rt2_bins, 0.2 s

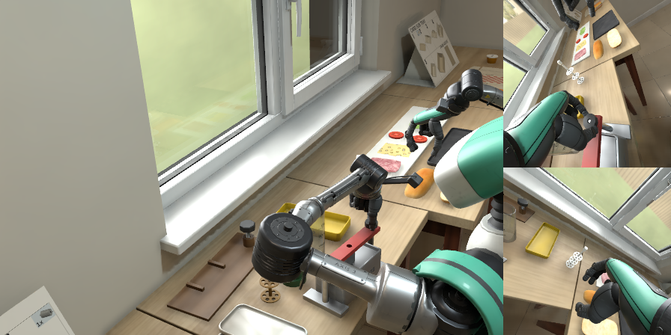R 434 -322 236, -1 1 -100, 100 1 -1, 44, tips 15 18 124, 23 76 125, 6 77 125, -10 40 66, -22 39 60. L 419 -68 133, 1 2 -100, -60 80 1, 10, tips 21 -32 123, 14 -70 124, 7 -45 62, -10 -43 55, -22 -42 51. Base. Camera -250 908 897, 66 -59 -46, -69 -72 -6

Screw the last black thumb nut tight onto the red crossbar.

0 128 128 128 128 128 128 140 128 128 128 128 128 128 128 128 128 128 128 128 128 128 128 132 129 128 128 128 153 254 128 128 128 128 128 128 128 128 128 128 128 128 128 128 128 128 128 128
